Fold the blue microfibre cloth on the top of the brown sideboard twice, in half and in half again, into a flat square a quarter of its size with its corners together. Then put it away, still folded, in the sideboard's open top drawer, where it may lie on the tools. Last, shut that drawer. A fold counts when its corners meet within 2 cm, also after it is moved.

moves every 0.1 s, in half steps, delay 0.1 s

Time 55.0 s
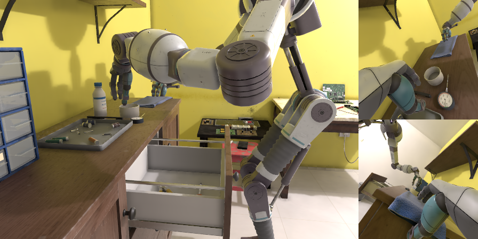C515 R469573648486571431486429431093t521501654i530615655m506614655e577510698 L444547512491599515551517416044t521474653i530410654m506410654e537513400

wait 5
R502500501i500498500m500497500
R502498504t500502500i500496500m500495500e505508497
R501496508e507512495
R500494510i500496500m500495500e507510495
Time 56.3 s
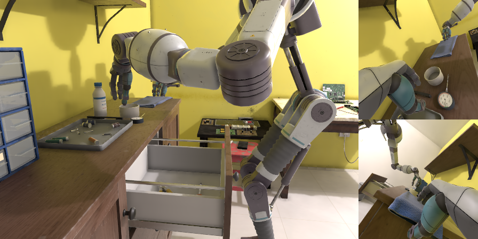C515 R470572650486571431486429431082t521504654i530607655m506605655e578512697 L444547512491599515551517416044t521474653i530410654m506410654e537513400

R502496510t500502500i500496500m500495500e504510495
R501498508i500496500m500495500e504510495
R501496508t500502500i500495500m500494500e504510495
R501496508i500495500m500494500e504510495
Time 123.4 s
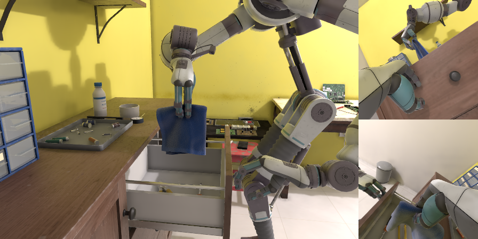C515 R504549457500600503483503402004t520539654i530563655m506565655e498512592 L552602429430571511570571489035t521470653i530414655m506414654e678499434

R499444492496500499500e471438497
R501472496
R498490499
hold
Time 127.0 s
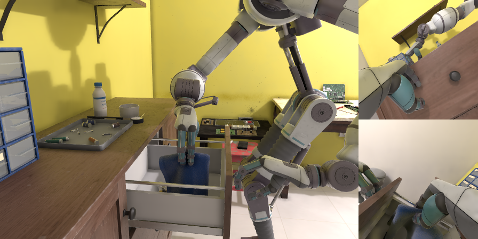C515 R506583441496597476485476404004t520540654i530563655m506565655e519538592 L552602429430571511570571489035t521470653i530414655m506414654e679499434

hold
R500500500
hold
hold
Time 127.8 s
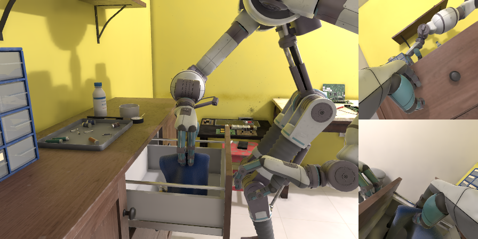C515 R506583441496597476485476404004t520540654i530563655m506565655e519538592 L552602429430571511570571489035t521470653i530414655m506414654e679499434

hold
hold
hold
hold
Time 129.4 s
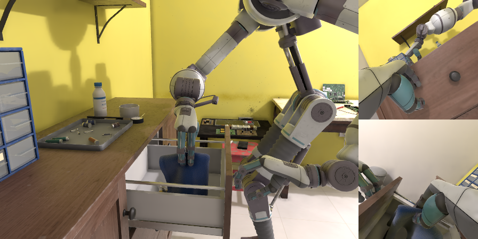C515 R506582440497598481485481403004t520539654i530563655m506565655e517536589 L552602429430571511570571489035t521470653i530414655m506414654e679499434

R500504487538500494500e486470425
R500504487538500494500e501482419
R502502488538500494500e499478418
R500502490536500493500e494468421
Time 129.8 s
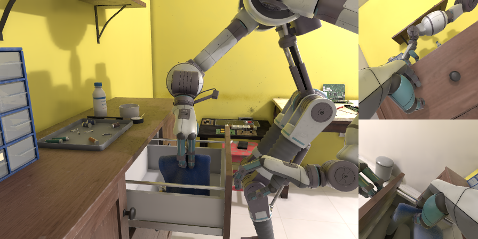C515 R506583439501600506484506401004t520539654i530563655m506564654e514530575 L552602429430571511570571489035t521470653i530414655m506414654e678499434

R499502492529498495500
R501502493521498496500
R503502497511500499500
hold
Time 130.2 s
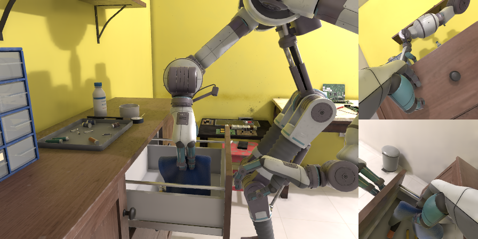C515 R506584438505596527485527405004t520539654i530562655m506564654e513525561 L552602429430571511570571489035t521470653i530414655m506414654e679499434

hold
hold
hold
hold
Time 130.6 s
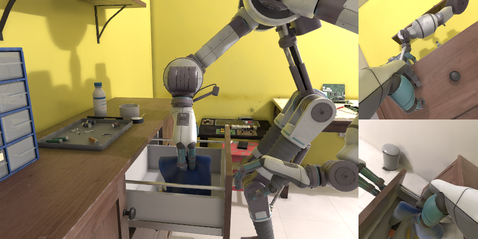C515 R506584438505596529485529405004t520539654i530562655m506564654e513524560 L552602429430571511570571489035t521470653i530414655m506414654e679499434

hold
hold
hold
hold
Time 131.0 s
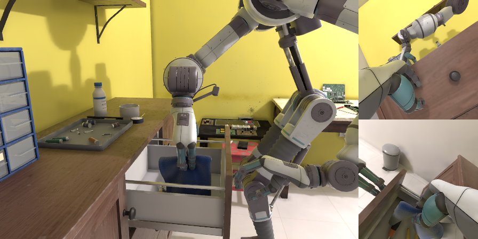C515 R506584438505596529485529405004t520539654i530562655m506564654e513524560 L552602429430571511570571489035t521470653i530414655m506414654e679499434

hold
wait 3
R499516507499500502500
R500532516
R503542525496500502500e521538532
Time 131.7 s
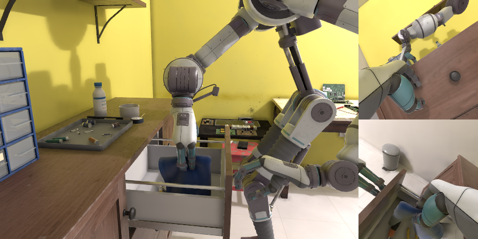C515 R506585439504596528485529405004t520539654i530562655m506564654e514525561 L552602429430571511570571489035t521470653i530414655m506414654e678499434

R503540528493500502500e533554539
R506536538490500502500e530552552
R506528543489500501500
R505520548488500503500
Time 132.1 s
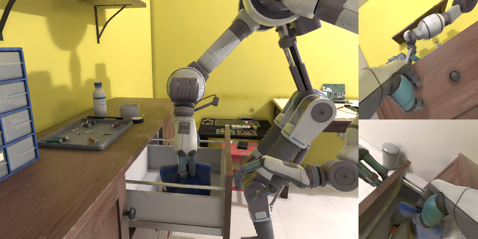C515 R507593444503597524484524404004t520539654i530562655m506564654e519534569 L552602429430571511570571489035t521470653i530414655m506414654e679499434

R508520550488500503500
R508516550488500503500
R508516550487500500500
R507514552487500500500
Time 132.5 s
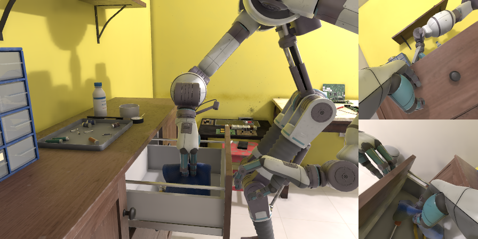C515 R509597454501599515484515402004t520539654i530562655m506564654e521540584 L552602429430571511570571489035t521470653i530414655m506414654e679499434

R507516552489500501500e515516574
R508514547489500501500e515512568
R506512541490500502500
R503508525494500501500
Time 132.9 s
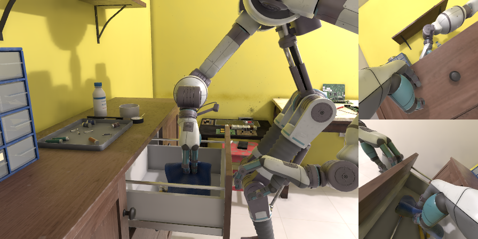C515 R510600463500600507484507402004t520539654i530562655m506564654e525543599 L552602429430571511570571489035t521470653i530414655m506414654e678499434

hold
hold
hold
hold
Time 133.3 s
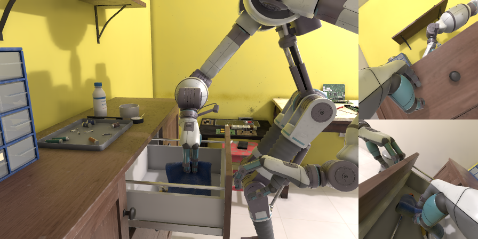C515 R510601467500600504484504401004t520539654i530562655m506564655e526544603 L552602429430571511570571489035t521470653i530414655m506414654e679499434

hold
hold
R500500503492500501500
R502500507482500503500
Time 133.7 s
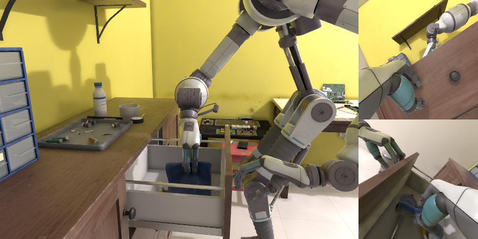C515 R510601467500600504484504401004t520539654i530562655m506564655e526544603 L552602429430571511570571489035t521470653i530414655m506414654e679499434

R503502512473500504500
R503502515468500505500
R502504517462502506500
R502506514462502506500
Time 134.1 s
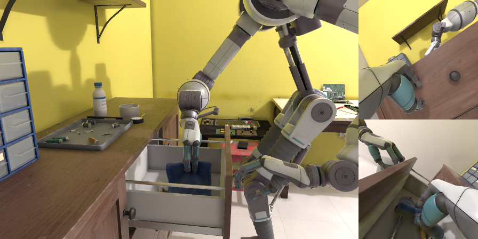C515 R511601468498599488485487402004t520539654i530562655m506565655e532548612 L552602429430571511570571489035t521470653i530414655m506414654e679499434

R502506514462500506500
R502504514461500507500
R503506515462500506500
R502506514465500505500
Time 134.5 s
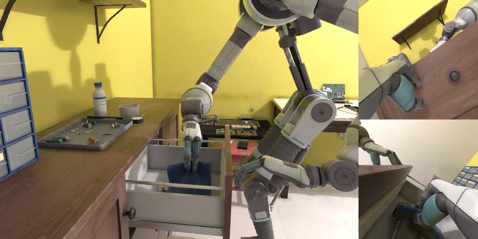C515 R511602469494594465485465408004t520539654i530562655m506565655e541551624 L552602429430571511570571489035t521470653i530414655m506414654e678499434

R500506510471500505500
R502506507479502504500
R502504504489500501500
hold
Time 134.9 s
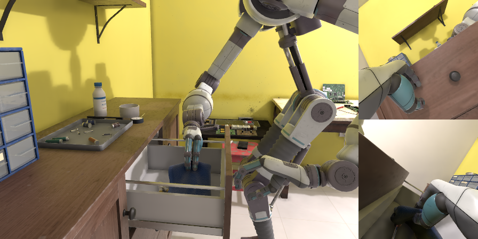C515 R511602471491582444487443419004t520539654i530562655m506565655e542549631 L552602429430571511570571489035t521470653i530414655m506414654e679499434

hold
R501500498
hold
hold
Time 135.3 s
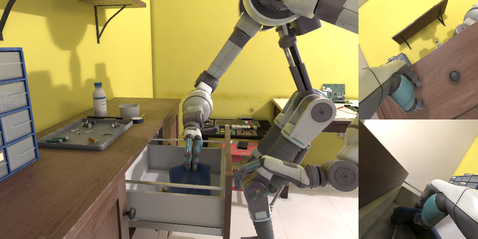C515 R512603471491581443487442420004t520539654i530562655m506565655e540548631 L552602429430571511570571489035t521470653i530414655m506414654e679499434

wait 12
R501504511
R502508520504500498500
R502516520510500498500
R502522514515500497500
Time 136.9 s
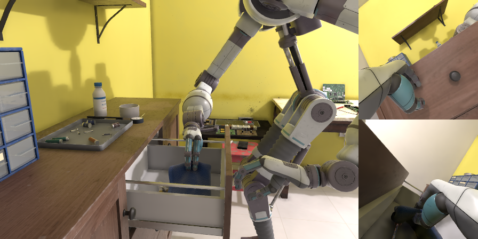C515 R512603473491582444487443419004t520539654i530562655m506565655e540548633 L552602429430571511570571489035t521470653i530414655m506414654e679499434

R502528510517500498500
R501528508517500498500
R502528507517500498500
R499526507517500498500
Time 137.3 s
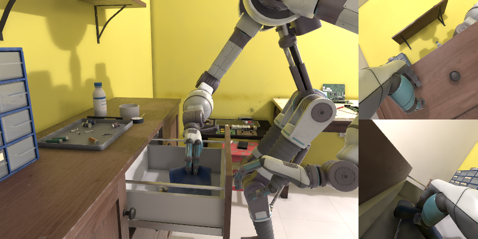C515 R512608476492587452486451414004t520539654i530562655m506565655e542549632 L552602429430571511570571489035t521470653i530414655m506414654e679499434

R502526504517500498500
R500526503515500497500
R502524501515500497500
R500522503512500497500
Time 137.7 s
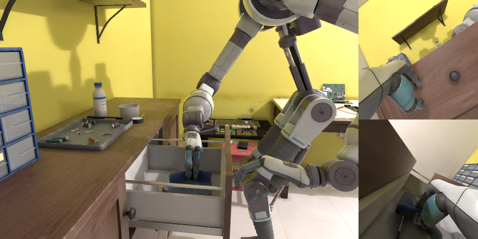C515 R513615478494593463485463408004t520539654i530562655m506564654e543550629 L552602429430571511570571489035t521470653i530414655m506414654e679499434

R500514503508500499500
hold
hold
hold
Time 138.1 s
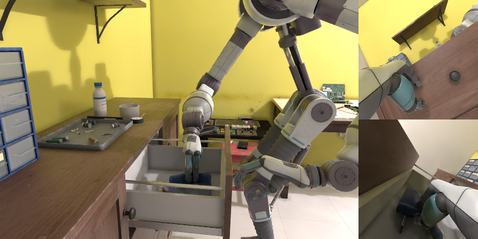C515 R512618478495595469484469406004t520539654i530562655m506564654e543551627 L552602429430571511570571489035t521470653i530414655m506414654e679499434

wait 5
R502500501
R502500504503500500500t503517495i500497498m500498498
R502500507t502505498i500509500m499509500
R501500506503500500500t501494499i500519501m500513499
R501500506503500500500t501490499i499519500m500518500
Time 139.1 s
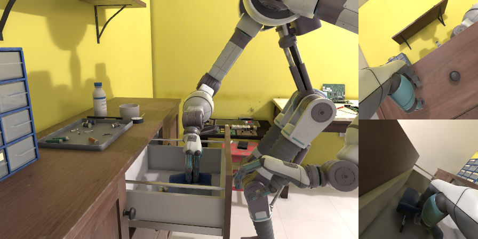C515 R513618479495595471484470406006t520540654i530566656m506567654e543551628 L552602429430571511570571489035t521470653i530414655m506414654e679499434

R502498504503500500500t501489500i500518499m500515501
R501498506503500500500t500495500i500508499m500508501
R501500506503500500500t500499500i500502499
R501500506503500500500t500501500
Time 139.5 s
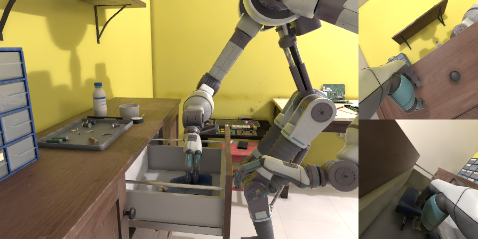C515 R513618480495596472484472405035t521530653i530586655m506585654e543551628 L552602429430571511570571489035t521470653i530414655m506414654e679499434

R502500504503498500500i500499500
R501498508506498499500
R502498514506500499500
R505498519508500499500
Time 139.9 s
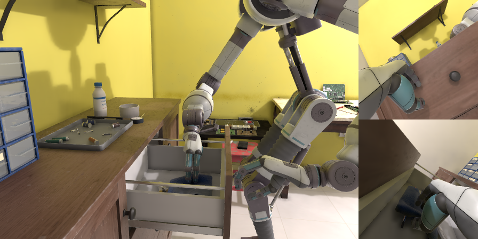C515 R513617481496596474485474405035t521530653i530586654m506586655e542550629 L552602429430571511570571489035t521470653i530414655m506414654e679499434

R506496525510500498500
R505488529512500497500
R505482532512500497500e487484520
R505462529511500499500
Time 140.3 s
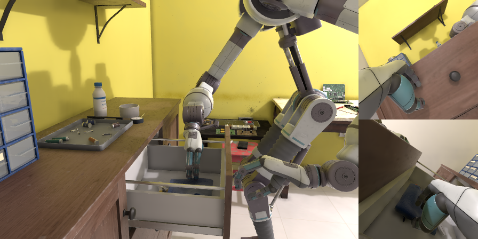C515 R514617486497598480484480403035t521530653i530586655m506586655e542549632 L552602429430571511570571489035t521470653i530414655m506414654e679499434

R503442528508500499500
R504426527
R503418525
R500408528503500500500
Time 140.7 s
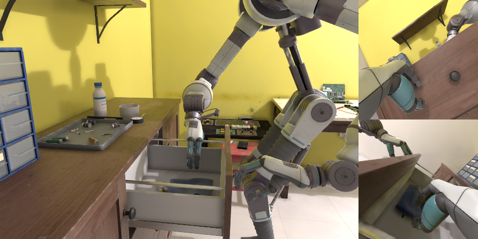C515 R515605493497599487484486402035t521530653i530586655m506586655e540545637 L552602429430571511570571489035t521470653i530414655m506414654e678499434

R500400528e468462531
R498392532e465458531
R497392533501500498500
R496392540500502497500
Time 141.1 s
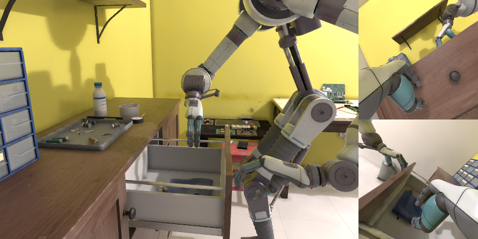C515 R515585499497599488484487402035t521530653i530586655m506586655e535538644 L552602429430571511570571489035t521470653i530414655m506414654e678499434

R492396548501504498500
R492402555501506498500
R491410557501506498500
R491428549500506500500
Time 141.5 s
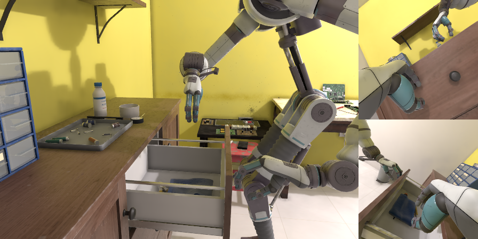C515 R514566507497599488482488402035t521530653i530586655m506586655e531530652 L552602429430571511570571489035t521470653i530414655m506414654e678499434

R494450536500504500500
R498476519e495480516
Re493488505
R498500499
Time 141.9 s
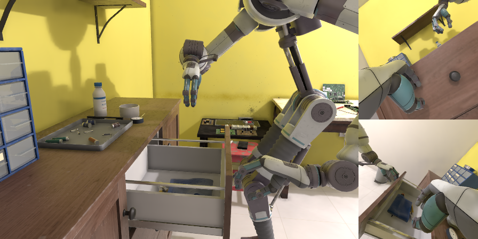C515 R513552516497599488478487403035t521530653i530586655m506586655e530524659 L552602429430571511570571489035t521470653i530414655m506414654e679499434

hold
L499500502
L490500502
R500500500 L479500504
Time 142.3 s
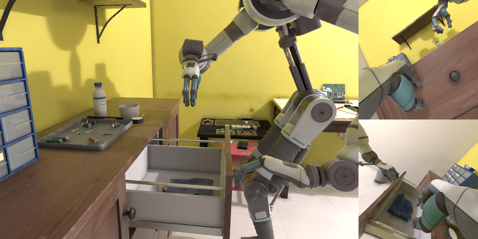C515 R513552516497599488478488403035t521530653i530586655m506586655e530523659 L552602429430571511570571489035t521470653i530414655m506414654e678499434

L473500504
L469500506
L455502508m500495502
L440504511i500499500m500491504
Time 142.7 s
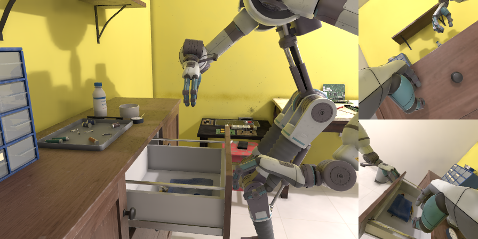C515 R513552516497599488478488403035t521530653i530586655m506586655e530523659 L548602430429570511569571489031t521470653i530415655m506422652e678501434

L423506513m500487504
L415506514i500496500m500485505
L412504514m499484505
L412504514m499483505
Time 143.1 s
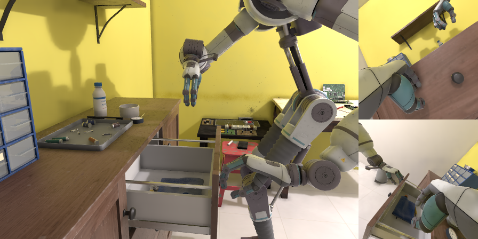C515 R513552516497599488478488403035t521530653i530586655m506586655e530523659 L538602432429569510568572489030t521470653i530416654m506422652e674507433

L412502514i500497501m499482505
L411502516m499481505
L412502514m499481504
L412502514m499480504
